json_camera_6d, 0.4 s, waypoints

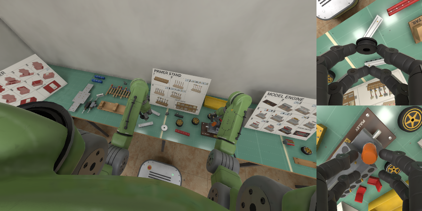R 391 111 767, 0 53 85, -49 -74 46, 29, tips 18 -23 147, 18 22 147, -18 22 147, -18 -22 146. L -88 52 733, -1 52 85, -70 -61 37, 26, tips 18 17 146, 18 -25 146, -18 -6 144, -18 7 144. Base. Camera 845, 0 -52 -85
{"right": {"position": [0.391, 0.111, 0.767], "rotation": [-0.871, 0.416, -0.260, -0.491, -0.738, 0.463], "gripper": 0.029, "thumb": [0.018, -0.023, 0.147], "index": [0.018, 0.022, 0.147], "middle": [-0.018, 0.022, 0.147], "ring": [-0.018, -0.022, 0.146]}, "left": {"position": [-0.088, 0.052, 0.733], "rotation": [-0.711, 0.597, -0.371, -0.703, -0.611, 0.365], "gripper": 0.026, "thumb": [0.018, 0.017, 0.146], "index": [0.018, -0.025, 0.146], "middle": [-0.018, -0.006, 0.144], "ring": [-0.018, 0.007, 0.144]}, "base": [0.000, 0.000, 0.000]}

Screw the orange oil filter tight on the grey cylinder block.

{"right": {"position": [0.379, 0.104, 0.771], "rotation": [-0.204, 0.835, -0.511, -0.979, -0.170, 0.113], "gripper": 0.030, "thumb": [0.018, -0.022, 0.147], "index": [0.018, 0.022, 0.146], "middle": [-0.018, 0.021, 0.146], "ring": [-0.018, -0.022, 0.146]}, "left": {"position": [-0.088, 0.052, 0.733], "rotation": [-0.711, 0.597, -0.371, -0.703, -0.610, 0.366], "gripper": 0.011, "thumb": [0.018, 0.007, 0.143], "index": [0.018, -0.012, 0.143], "middle": [-0.018, 0.000, 0.141], "ring": [-0.018, 0.001, 0.141]}, "base": [0.000, 0.000, 0.000]}
